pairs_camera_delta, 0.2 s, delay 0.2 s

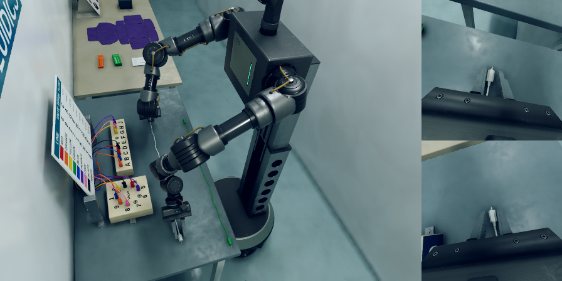R -340 -134 1636, -24 6 97, 95 -17 25, 23. L -123 373 1183, 14 98 15, -95 18 -26, 23. Base. Camera 1155, 8 -68 -73

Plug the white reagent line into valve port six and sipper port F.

R: position x=-1 y=+9 z=+9 rotation rx=-0.1 ry=-0.2 rz=-0.1 | L: position x=-1 y=+9 z=+10 rotation rx=-0.1 ry=-0.1 rz=+0.0 | base forward=+0 left=+0 turn_left=+0.0
